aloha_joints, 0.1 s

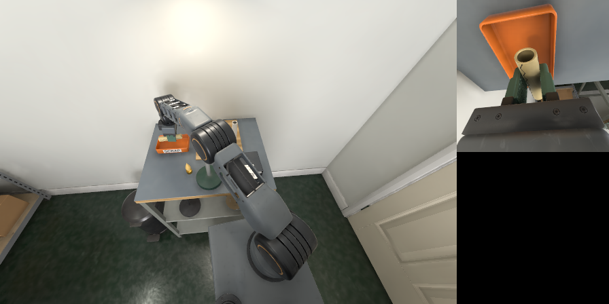R joints -28 58 49 6 68 -59, 609 317 80, 3 13 -99, -100 8 -2, 24. Torso joints 411. Base. Camera 14 152 652, 61 -12 -78, -19 -98 0
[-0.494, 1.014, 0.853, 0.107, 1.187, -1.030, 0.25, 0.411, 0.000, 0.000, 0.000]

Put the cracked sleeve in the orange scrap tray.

[-0.476, 1.074, 0.773, 0.186, 1.194, -1.044, 0.19, 0.411, 0.000, 0.000, 0.000]
